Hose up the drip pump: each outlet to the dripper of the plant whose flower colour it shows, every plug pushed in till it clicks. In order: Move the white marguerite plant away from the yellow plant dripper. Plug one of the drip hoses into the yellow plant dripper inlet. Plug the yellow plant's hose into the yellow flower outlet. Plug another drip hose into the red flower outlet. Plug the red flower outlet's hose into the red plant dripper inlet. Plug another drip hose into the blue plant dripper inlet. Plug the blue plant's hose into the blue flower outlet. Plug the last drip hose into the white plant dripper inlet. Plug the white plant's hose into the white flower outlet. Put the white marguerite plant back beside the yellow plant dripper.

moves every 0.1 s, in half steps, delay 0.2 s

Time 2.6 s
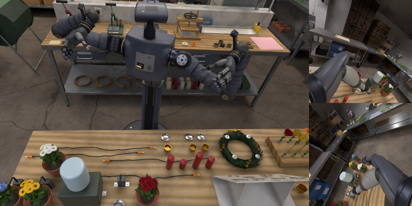C545 R414636464529542414405524480096t515488623i521606624m504606625r487607622l472604602e365650544 L567629426411540478484519597096t515512623i521394624m504394625r487393622l472396602e621694474

hold
B501500494
B503500483
B506500470
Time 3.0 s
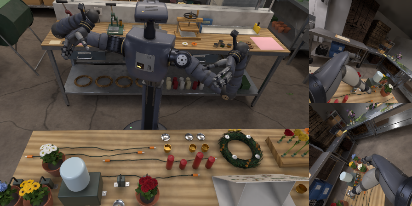C545 R414635465528542414405524480096t515488623i521606624m504606625r487607622l472604602e365650545 L566629426411540478485520597096t515512623i521394624m504394625r487393622l472396602e620694473

L494500496 B509500458
R494500500 B511500447
B512499437
B514499430
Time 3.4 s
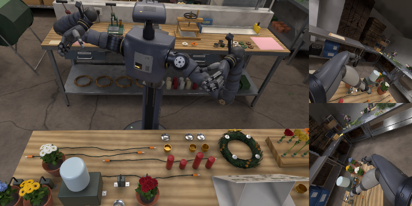C545 R404635472518542411403524491096t515488623i521606624m504606625r487607622l472604602e364650558 L550629416409540488496519598096t515512623i521394624m504394625r487393622l472396602e610694457

L498498502 B515499426
R498500502 B515499424
B515499423
B515499424
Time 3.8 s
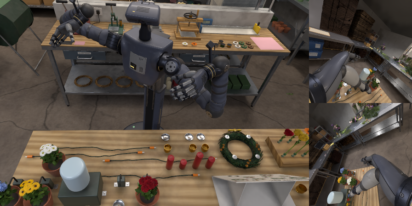C545 R387635491498542409404524513096t515488623i521606624m504606625r487607622l472604602e368650583 L518629404409540509517519597096t515512623i521394624m504394625r487393622l472396602e585694430

B515499428
B514499434
B512499443
B509499453
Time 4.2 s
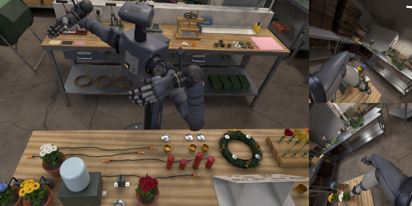C545 R375635512479542412409524533096t515488623i521606624m504606625r487607622l472604602e376650605 L484629398413540528538519590096t515512623i521394624m504394625r487393622l472396602e556694410

B507500465
R504498500 L506498502 B505500477
R504498498 L506500500 B502500489
R502500496 L506500498 B500500500
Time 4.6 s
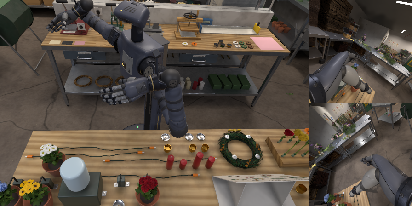C545 R370635523469542414413524543096t515488623i521606624m504606625r487607622l472604602e382650616 L466629399416540538548519586096t515512623i521394624m504394625r487393622l472396602e539694402

B500500509
B500500517
L500500500 B500500524
R500500498 B500500531
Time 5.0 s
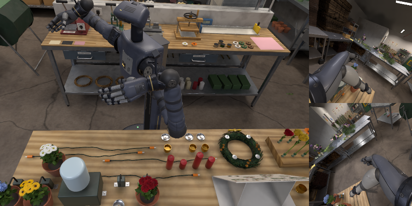C545 R371636520471542414412524541096t515488623i521606624m504606625r487607622l472604602e381650614 L471629398415540535546520587096t515512623i521394624m504394625r487393622l472396602e541694403

L502500500 B500500538
B500500544
R502498498 B500500550
B500500556
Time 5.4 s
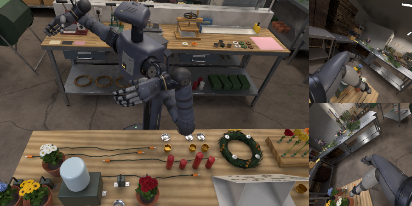C545 R373636505482542411408524530096t515488623i521606624m504606625r487607622l472604602e372650601 L487629396412540525535520592096t515512623i521394624m504394625r487393622l472396602e555694409

B500500561
L502500500 B500500566
B500500570
R502500500 L502500500 B500500574
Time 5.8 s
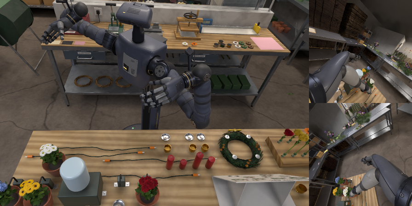C545 R379635486496542409404524515096t515488623i521606624m504606625r487607622l472604602e362650578 L509629397409540511520520596096t515512623i521394624m504394625r487393622l472396602e576694422

B500500577
B500500581
R500500500 B500500583
B500500584
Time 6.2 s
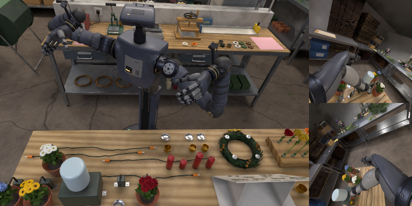C545 R395635458520542411404524490096t515488623i521606624m504606625r487607622l472604602e354650547 L543629405409540487494519598096t515512623i521394624m504394625r487393622l472396602e599694444

B500500585
B500500586
B500500585
B500500584
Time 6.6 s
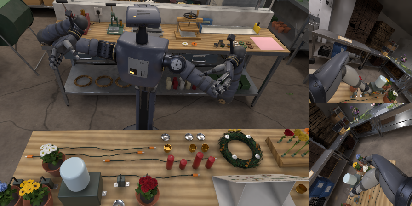C545 R414636438539542418408524468096t515488623i521606624m504606625r487607622l472604602e355650511 L570629420414540467473519594096t515512623i521394624m504394625r487393622l472396602e617694473

B500500582
B500500580
B500500577
B500500574
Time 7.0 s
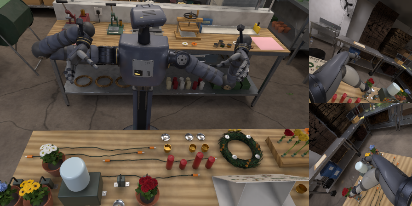C545 R439636421558542430419524447096t515488623i521606624m504606625r487607622l472604602e364650478 L595629442425540447450519585096t515512623i521394624m504394625r487393622l472396602e628694505

B500500570
B500500565
B500500560
B500500555
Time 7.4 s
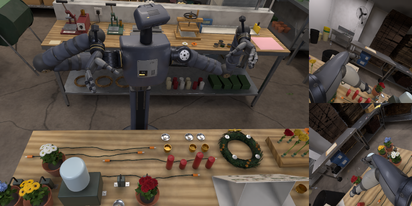C545 R464635413571542444432524431096t515488623i521606624m504606625r487607622l472604602e378650452 L612629466438540432434519572096t515512623i521394624m504394625r487393622l472396602e630694535

B500500549
R498500500 B500500542
L498500498 B500500535
B500500529
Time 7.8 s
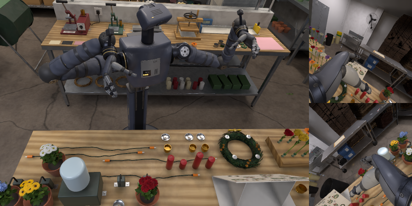C545 R482635410579542455443524422096t515488623i521606624m504606625r487607622l472604602e392650436 L620629484449540424424520561096t515512623i521394624m504394625r487393622l472396602e628694555

R496500500 B500500522
B500500515
L498498498 B500500507
hold
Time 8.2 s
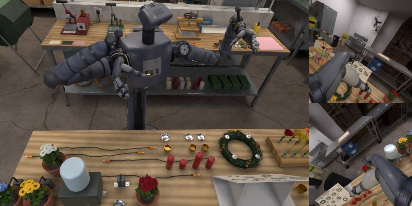C545 R490636409582542461448524418096t515488623i521606624m504606625r487607622l472604602e398650429 L623629493454540420419519556096t515512623i521394624m504394625r487393622l472396602e626694565

hold
hold
hold
hold
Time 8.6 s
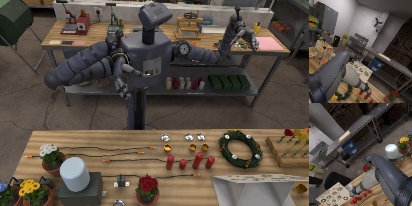C545 R490635409582542461449524418096t515488623i521606624m504606625r487607622l472604602e399650429 L623629493455540420419519556096t515512623i521394624m504394625r487393622l472396602e626694565

hold
Rt500496499i500505498m500502499r500501500
Rt500488494i500514493m500509495r500506497l500502498
Rt500481489i500518489m500516490r500512493l499507495
Rt501481486i500516488m500516488r500520486l498516487
Rt501486489i500515487m500515488r500515489l497519483
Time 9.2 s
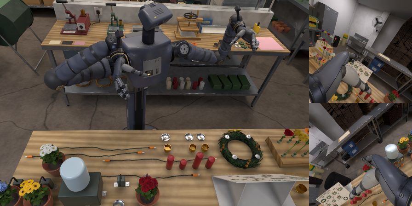C545 R490635409582542461449524418096t515477618i521615620m504614621r487612619l472605602e398650429 L623629493455540420419520556096t515512623i521394624m504394625r487393622l472396602e626694565

Rt499493493i500507492m500510492l498514486
Rt497497497i500505494r500506494
Rt498499499r500504496l499504495
Rt501500499m500501499
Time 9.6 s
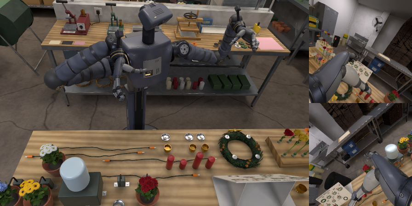C545 R490635409582542461449524418096t514464607i521629608m504630609r487629606l470622588e398650429 L623629493455540420419520556096t515512623i521394624m504394625r487393622l472396602e626694565

Rl499503496
R504504502504498498500
R508508504506498496500
R512510504510498494500
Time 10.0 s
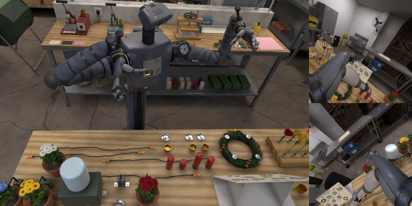C545 R491636409583541462450526418096t515464606i521630607m504630608r487631604l470623586e398650429 L623629493455540420419520556096t515512623i521394624m504394625r487393622l472396602e626694565

R518512506512496492500
R522516508516494490500e510510488
R524520512520494490500e514510486
R526524514524494488500e514512486
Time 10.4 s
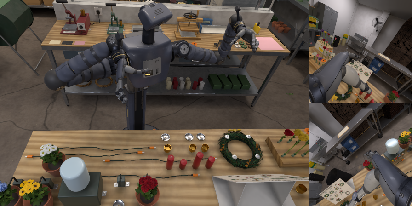C545 R495639411586540469454537419096t515464606i521630607m504631608r487631604l470623586e400651428 L623629493455540420419520556096t515512623i521394624m504394625r487393622l472396602e626694565

R530526516528492486500e512516486
R532528520532492484500e514520484
R534528524534494484500e516516484
R534528526540494482500e514522484
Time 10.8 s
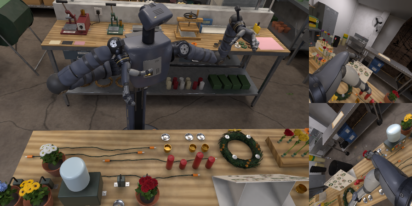C545 R501644415591536480462556426096t515464606i521630607m504631608r487631604l470623586e403654424 L623629493455540420419520556096t515512623i521394624m504394625r487393622l472396602e626694565

R534530530544494482500e518528482
R534530534550496482500e518530482
R532530536554496482500e518534484
R530526538558498482500e516540484
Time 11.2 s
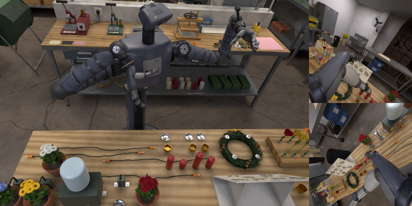C545 R508650422596528494473581448096t515464606i521630607m504631608r487631604l470623586e407660421 L623629493455540420419520556096t515512623i521394624m504394625r487393622l472396602e626694565

R528524542564498482500e518544486
R526520544568500484500e518550488 Le500500500
R522516542572502487500e516552490
R518512540578502489500e516556494
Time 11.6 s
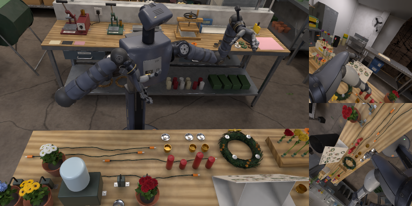C545 R515655431599515505486599491096t515464606i521630607m504631608r487631604l470623586e411669418 L623629493455540420419520556096t515512623i521394624m504394625r487393622l472396602e626694565

R512506540582502491500e512562498
R506502536584504493500e514568502
R502496532588504495500e510572508
R496490526592502497500e510572514
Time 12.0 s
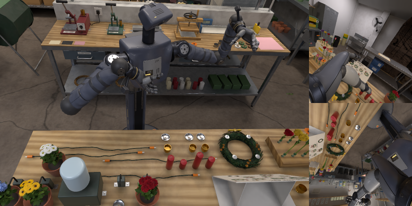C545 R518656440600503507494587550096t515464606i521630607m504631608r487631604l470623586e414682417 L623629493455540420419519556096t515512623i521394624m504394625r487393622l472396602e626694565

R492484516594502501500e506574518
R486482508596500503500e504574524
R480480498598498505500e500574532
R472478488600496505500e498576540
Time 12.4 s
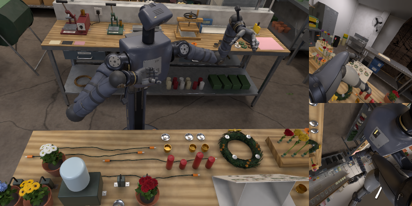C545 R516653444600499505495533594096t515464606i521630607m504631608r487631604l470623586e415697421 L623629493455540420419519556096t515512623i521394624m504394625r487393622l472396602e626694565

R466478478600496505500e494574546
R462482466600494505500e490570552
R456484456600490505500e488564558
R448490446598488503500e486560564
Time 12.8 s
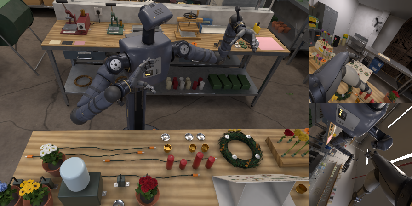C545 R508648438600498508492451587096t515464606i521630607m504631608r487631604l470623586e413713430 L623629493455540420419519556096t515512623i521394624m504394625r487393622l472396602e626694565

R442496440596486501500e481556570
R436502434596486497500e479550574
R431510427594486495500e477542578
R425518423590486491500e477536580
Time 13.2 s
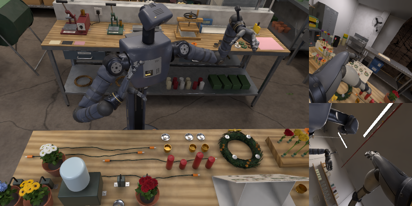C545 R497646426599490514486409539096t515464606i521630607m504631608r487631604l470623586e409724445 L623629493455540420419519556096t515512623i521394624m504394625r487393622l472396602e626694565

R419526421586488487500e477530584
R411534417582496481500
R401542413578506477500
R389554411574516475500
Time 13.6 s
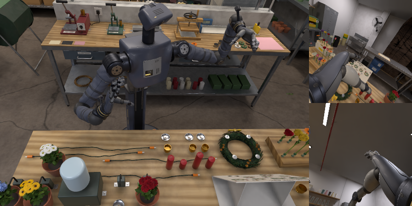C545 R478651409596472509475407475096t515464606i521630607m504631608r487631604l470623586e404731463 L623629493455540420419520556096t515512623i521394624m504394625r487393622l472396602e626694565

R377568413572528477500
R367584421568538480500e489508600
R356598435566546484500e493502602
R352608455564548488500e501500600
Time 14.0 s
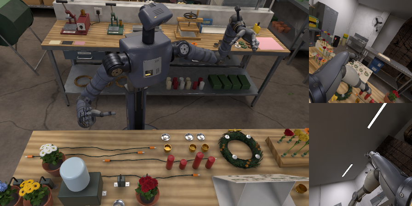C545 R452665389587459473452438438096t515464606i521630607m504631608r487631604l470623586e401734484 L623629493455540420419519556096t515512623i521394624m504394625r487393622l472396602e626694565

R356610477560548494500e507496596
R362608497554546498500
R372602515552542500500
R382596529548538502500
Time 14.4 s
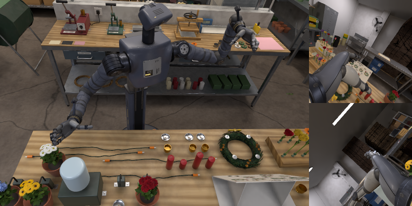C545 R419689382568477431427470438096t515464606i521630607m504631608r487631604l470623586e402732505 L623629493455540420419520556096t515512623i521394624m504394625r487393622l472396602e626694565

R392586539544532502500e514484566
R404576547540528502500e516486558
R418566551536524502500e512484552
R428554551532522502500e510482546
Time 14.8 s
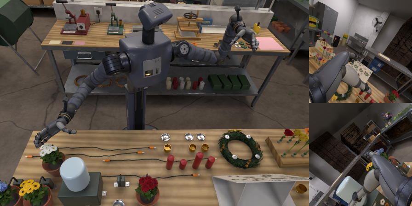C545 R395709389549504413413488451096t515464606i521630607m504631608r487631604l470623586e404728520 L623629493455540420419520556096t515512623i521394624m504394625r487393622l472396602e626694565

R438544550528518502500e510482538
R448536546524516500500e510484532
R458528538520512500500e508488526
R470520530516508500500
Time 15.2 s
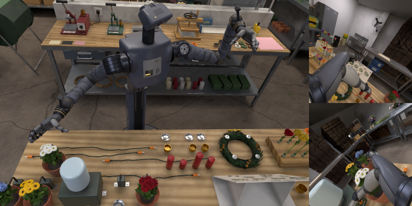C545 R380720400536523410407497462096t515464606i521630607m504631608r487631604l470623586e406724529 L623629493455540420419520556096t515512623i521394624m504394625r487393622l472396602e626694565

R480514522510506500500
R488508512506504500500
R496502504
hold
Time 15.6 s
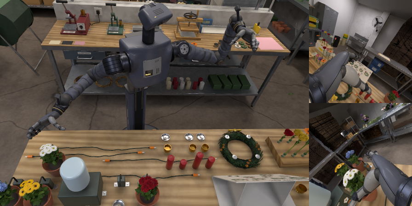C545 R375724405532531410406500467096t515464606i521630607m504631608r487631604l470623586e406722532 L623629493455540420419520556096t515512623i521394624m504394625r487393622l472396602e626694565

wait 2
R500500500
R500502500t500503504i500496504m500496504r500496504l501499501
R500516500t500506505i500496503m500498501
R500532500t500503503i500497503m500497503r500497502
R498548502t500507504i500495502m500497501r500499501
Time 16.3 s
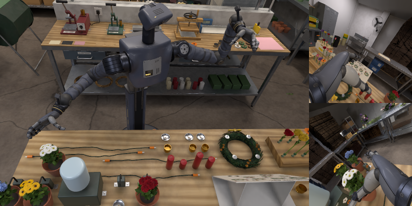C545 R375724405532531410406500467096t515465608i521628609m504629610r487629606l470622587e407723532 L623629493455540420419520556096t515512623i521394624m504394625r487393622l472396602e626694565

R498560502t500517509i500490505m500493503
R498572502t499500500i500499501m500499500
R498574502t500504503i500498502m500498501
R498570502t500490494i500506497m500503499
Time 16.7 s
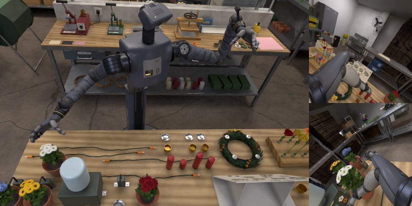C545 R375737406532531410406500467096t515478616i521620613m504623612r487627608l471620589e410725532 L623629493455540420419520556096t515512623i521394624m504394625r487393622l472396602e626694565

R498562502498500500500t500493496m500502500
R498552500
R500542500
R500530500
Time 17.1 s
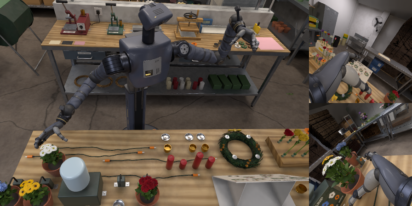C545 R375751406532530410406500467096t515468611i521625611m504626612r487627608l471620589e411727531 L623629493455540420419520556096t515512623i521394624m504394625r487393622l472396602e626694565

R500522502
R500512500
hold
hold
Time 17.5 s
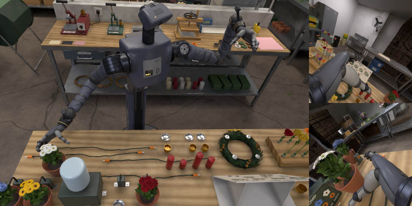C545 R375756406532530410406500467096t515467610i521625610m504626612r487627608l471621589e411727530 L623629493455540420419520556096t515512623i521394624m504394625r487393622l472396602e626694565

hold
hold
R504504488
R508510472
R514514456502500500500
